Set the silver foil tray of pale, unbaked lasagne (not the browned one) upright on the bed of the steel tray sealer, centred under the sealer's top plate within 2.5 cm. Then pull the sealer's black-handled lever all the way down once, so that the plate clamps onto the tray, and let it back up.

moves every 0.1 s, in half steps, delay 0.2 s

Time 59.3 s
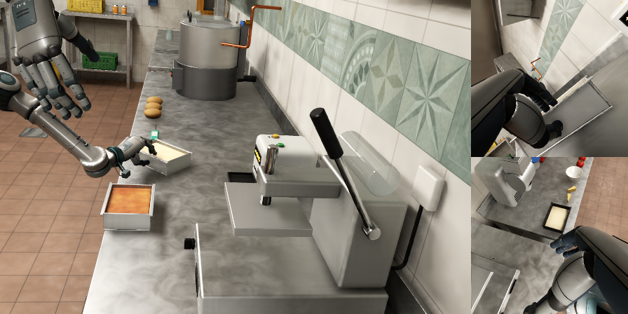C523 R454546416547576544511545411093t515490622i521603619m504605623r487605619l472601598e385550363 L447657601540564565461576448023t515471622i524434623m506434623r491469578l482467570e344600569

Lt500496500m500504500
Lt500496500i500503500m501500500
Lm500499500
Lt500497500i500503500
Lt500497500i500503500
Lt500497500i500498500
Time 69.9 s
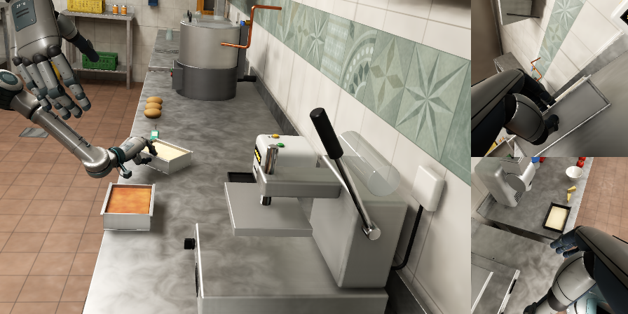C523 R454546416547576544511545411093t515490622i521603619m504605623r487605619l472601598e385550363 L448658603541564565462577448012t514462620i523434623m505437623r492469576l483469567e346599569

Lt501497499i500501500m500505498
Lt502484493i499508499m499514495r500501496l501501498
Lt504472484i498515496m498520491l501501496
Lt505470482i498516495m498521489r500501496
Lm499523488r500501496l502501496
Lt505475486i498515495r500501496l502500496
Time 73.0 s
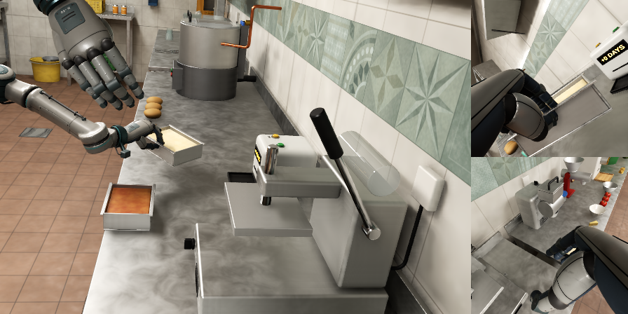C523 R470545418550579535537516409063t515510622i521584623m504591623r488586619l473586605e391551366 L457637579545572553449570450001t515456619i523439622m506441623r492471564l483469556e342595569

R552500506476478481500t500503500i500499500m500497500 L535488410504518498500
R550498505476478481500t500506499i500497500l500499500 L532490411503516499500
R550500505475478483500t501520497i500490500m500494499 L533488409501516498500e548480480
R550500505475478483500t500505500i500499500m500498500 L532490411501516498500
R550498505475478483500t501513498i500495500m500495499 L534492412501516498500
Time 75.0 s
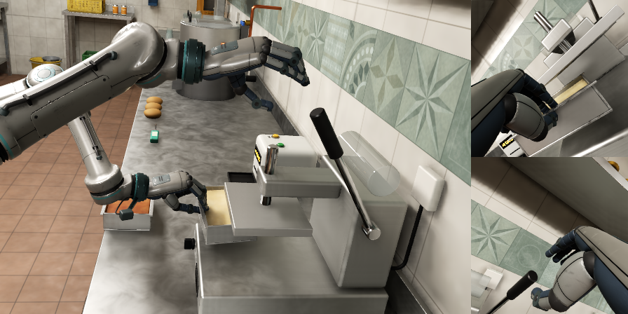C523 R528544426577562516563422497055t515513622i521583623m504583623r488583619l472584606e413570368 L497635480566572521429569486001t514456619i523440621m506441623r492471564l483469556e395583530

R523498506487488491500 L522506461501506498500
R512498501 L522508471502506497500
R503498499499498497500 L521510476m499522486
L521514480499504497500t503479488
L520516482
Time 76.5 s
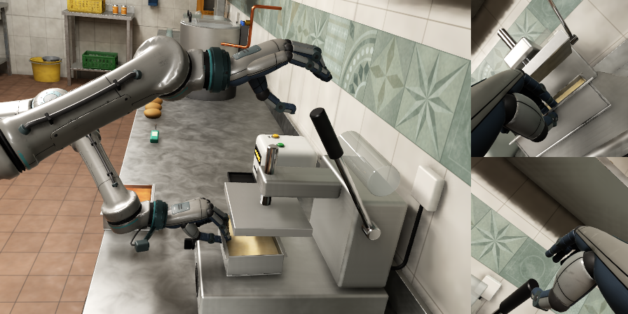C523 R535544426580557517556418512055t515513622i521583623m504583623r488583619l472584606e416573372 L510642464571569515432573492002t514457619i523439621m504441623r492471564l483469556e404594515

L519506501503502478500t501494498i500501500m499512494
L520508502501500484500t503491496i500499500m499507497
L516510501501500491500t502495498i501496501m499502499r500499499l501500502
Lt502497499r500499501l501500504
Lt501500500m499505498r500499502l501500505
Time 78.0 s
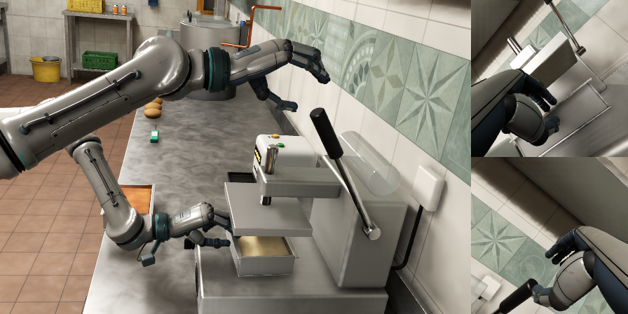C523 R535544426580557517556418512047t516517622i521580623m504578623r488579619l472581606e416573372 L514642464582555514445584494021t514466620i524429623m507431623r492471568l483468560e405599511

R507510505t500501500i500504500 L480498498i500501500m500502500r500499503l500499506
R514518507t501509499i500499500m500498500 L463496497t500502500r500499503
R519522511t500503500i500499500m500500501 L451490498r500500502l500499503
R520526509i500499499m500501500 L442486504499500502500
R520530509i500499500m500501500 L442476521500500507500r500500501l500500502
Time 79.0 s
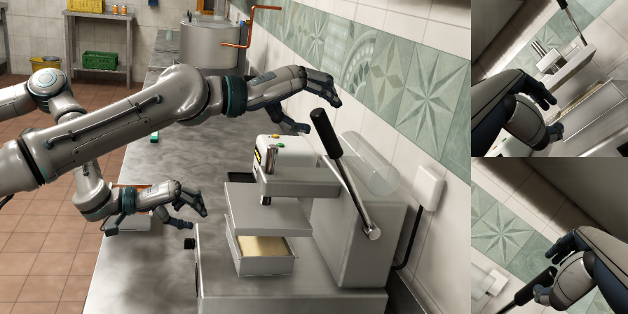C523 R543555430580557518556418512046t515517622i521579623m504578623r488579619l472579607e420577377 L493633472577563514438578494030t515475622i524430623m507430623r491468578l482468570e397585526

R507512500 L485484521500500507500
hold
hold
hold
R489508498t500505500i500495500m500495500r500495500l500495501
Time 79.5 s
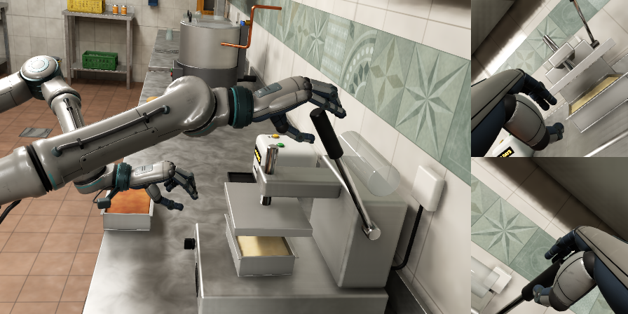C523 R545558430580557518556418512046t515517622i521578623m504578623r488579619l472580607e421579378 L488628479572568513432573493030t515475622i524430623m507430623r491468578l482468570e389580537

R478516497499500497500
R463530494501500496500i500495500m500495500r500495500l500495501e489524442
R451542493502500494500t500504500i500496500m500499500r500496500l500496500
R442558492501500491500t500502499i500499500m500497499r500495500l500495500
R439572494502500489500t501513496i500494499m500493498
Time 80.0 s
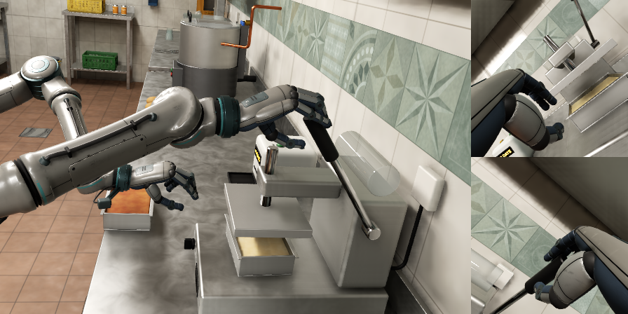C523 R539563430582555518554417512038t515522622i521572623m504576624r488573619l472575608e420581371 L488629480572568513432573493030t515475622i524430623m507430623r491468578l482468570e389580537

R439584494502500489500t502524492i500488498m500488497
R445592496502500489500t503527490i499485497m501486497
R453598497501500491500t502516494i499490498m501489498e481560458
R462604496501498491500t498480507i500509502m500496500r500502500l500501500
R473602496503500492500t496472509i501514502
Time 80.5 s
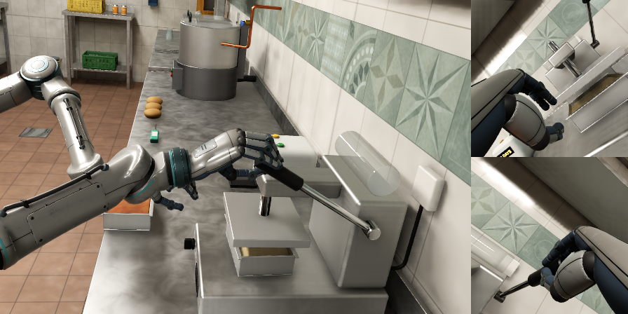C523 R523582428587545518544411510007t518546614i521560621m504574623r488569619l472571608e413594353 L488628480572568513432573493030t515475622i524430623m507430623r491468578l482468570e389580537

R483602496503500492500t496471508i501515502m500494500
R491592499502500494500t499492502i500505501m501491499l500501500
R497580501501500496500t500502499i500499500m501489498
R502562501499500497500m501487498
R505550503m501486497l500501500
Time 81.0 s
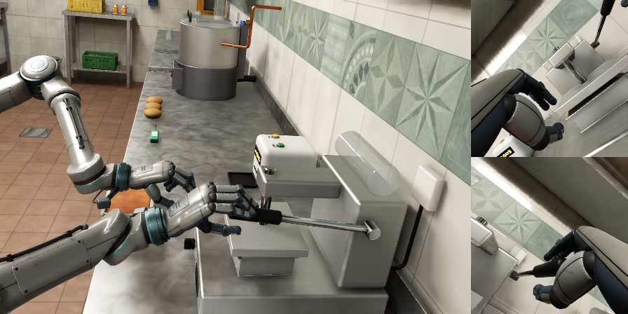C523 R516605427591536520536407507041t514520623i521574624m504578624r488571619l472572608e410606347 L488628479572568513432573493030t515475622i524430623m507430623r491468578l482468570e389580537

R508534503499500502500i500499500m501485497
Rt500501500m500486496
Rm500487496
Rm500488496
R506516502m501488496
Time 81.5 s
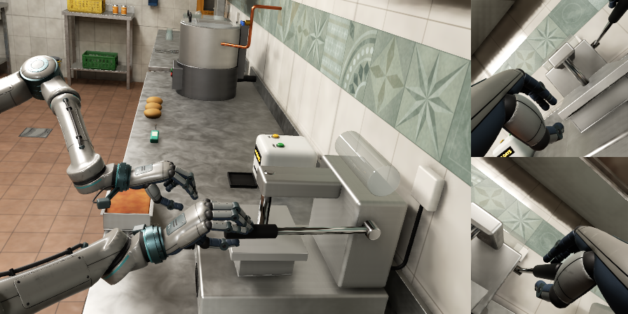C523 R516611427592534520533406507032t515524622i521571623m504572623r488571619l472573608e410609347 L488628480572568513432573493030t515475622i524430623m507430623r491468578l482468570e389580537

R506528502499500502500
R506542502e502520504
R506544502499500502500
R508544503
R508540503
R511540502m501485496
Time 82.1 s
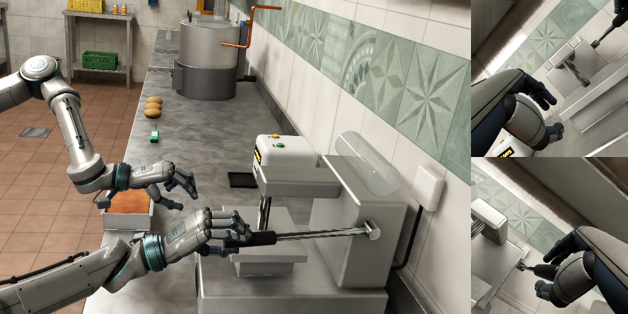C523 R516616427592533520532406507032t515524622i521571623m504572623r488571619l472573608e411612347 L488628479572568513432573493030t515475622i524430623m507430623r491468578l482468570e389580537

R515536503m501481495
Rm501478495
Rm501476494
Ri500500499m501475493
Rm501473493
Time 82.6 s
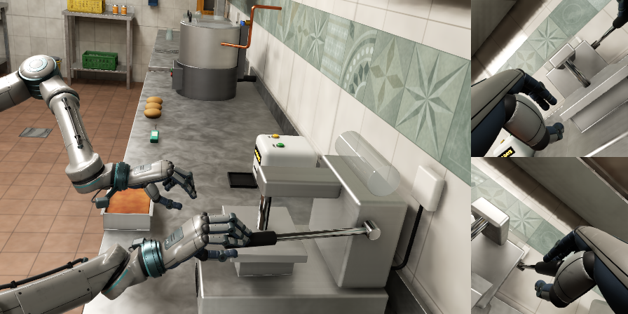C523 R516618427593531520530405507035t515524622i521571623m504579624r488571619l472573608e411613348 L487628479572568513432573493030t515475622i524430623m507430623r491468578l482468570e389580537

Rm501472492
R515528503t500492500i500508500m502479494r500508500l500508499
R513508502t500486500i500514500m502486495r500513500l500514498
R511480502t500487500m502488496r500513500
R509446504498500511500i500507500m501491497
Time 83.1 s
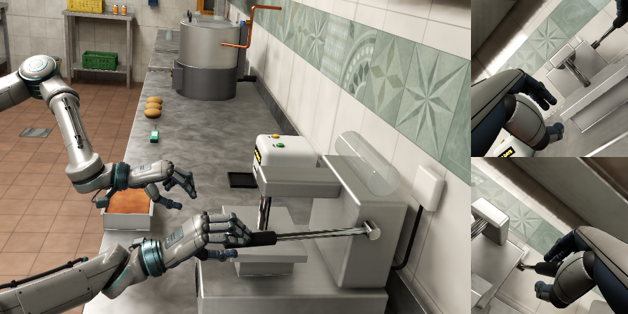C523 R516617427593531520531405507040t515521622i521575623m504577623r488575619l472577607e411613348 L487628479572568513432573493030t515475622i524430623m507430623r491468578l482468570e389580537

R508420503495500514500m501496498
R514406505497500515500m501498499
R523404506497500515500m501499499e508462510
R532404507495498514500m500498499e512460518
R537408506496498512500m500498500 L502502501
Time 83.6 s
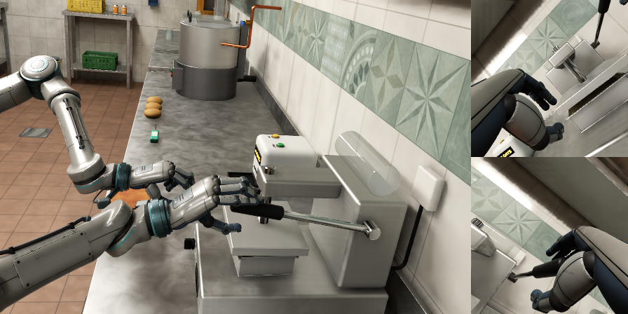C523 R518598427590540519539408508056t515510622i521585623m505578622r488585619l472586605e410604347 L488628479572568513432573493030t515475622i524430623m507430623r491468578l482468570e389580537

R545406509496500512500m500498500
R552406509496500512500m500498500
R559414509498500511500
R562420509498500511500m500498500
R558436508499500509500m499498500
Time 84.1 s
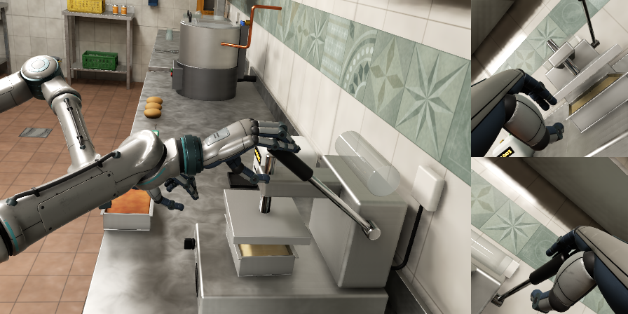C523 R530573428584551518550414511058t515510622i521585623m505582623r488585619l472586605e415591356 L488628480572568513432573493030t515475622i524430623m507430623r491468578l482468570e389579537

R552444506498500506500m499499500e521470572
R538452504499500504500
R522456500501500503500m500500499
R493444493m500502500
R465432488m500503500
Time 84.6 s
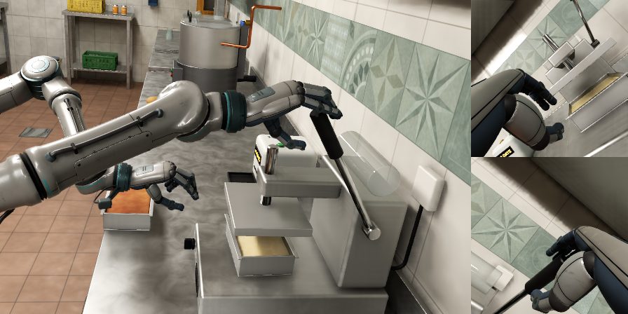C523 R543559430580557518556418512058t515510622i521585623m504582623r488585619l472586605e421580374 L488629480572568513432573493030t515475622i524430623m507430623r491468578l482468570e389580537

R446432483
R438444477
R430464474
R428482470499500502500
R436492473
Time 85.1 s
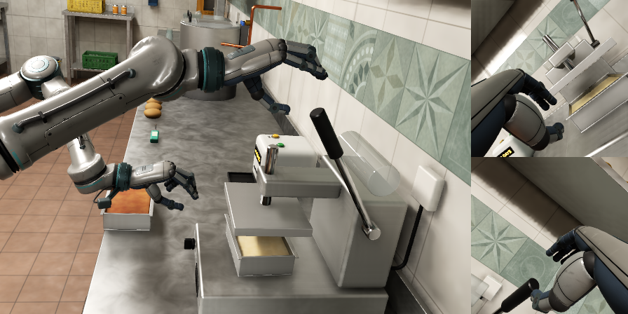C523 R531543426580557518556418512059t515510622i521585623m504584623r488585619l472586605e415573370 L488628480572568513432573493030t515475622i524430623m507430623r491468578l482468570e389580537

R449496479
R471500490
hold
hold
hold
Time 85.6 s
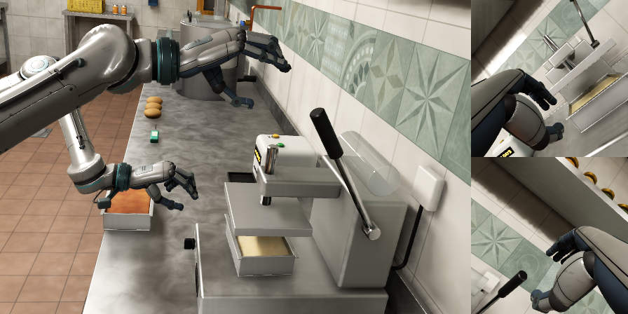C523 R518541420580557517556418512059t515510622i521585623m504585623r488585619l472586605e407572357 L488628480572568513432573493030t515475622i524430623m507430623r491468578l482468570e389580537

hold
hold
hold
hold
hold
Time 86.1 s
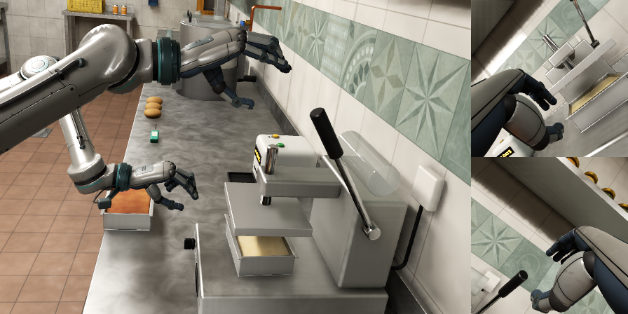C523 R518541420580558517556418512059t515510622i521585623m504585623r488585619l472586605e407572357 L488628480572568513432573493030t515475622i524430623m507430623r491468578l482468570e389580537

hold
hold
hold
hold
hold
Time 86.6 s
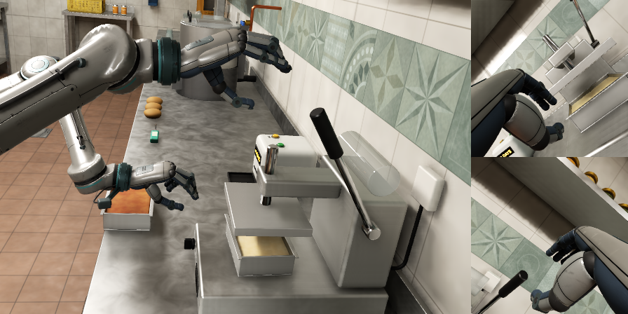C523 R518542420580558517556418512059t515510622i521585623m504585623r488585619l472586605e407572357 L488628480572568513432573493030t515475622i524430623m507430623r491468578l482468570e389580537

hold
hold
hold
hold
hold
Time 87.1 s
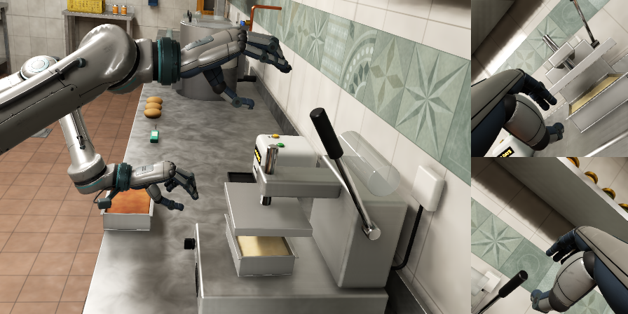C523 R518542420580558517556418512059t515510622i521585623m504585623r488585619l472586605e407572357 L488628480572568513432573493030t515475622i524430623m507430623r491468578l482468570e389580537

done
